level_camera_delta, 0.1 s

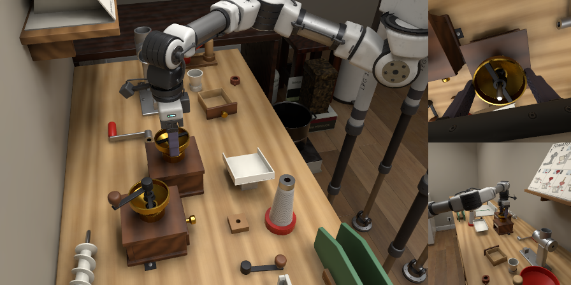R -100 575 677, 0 100 0, -22 0 98, 81. Camera 714, 0 66 75, 100 0 0

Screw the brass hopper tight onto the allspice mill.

R501500500501559500490
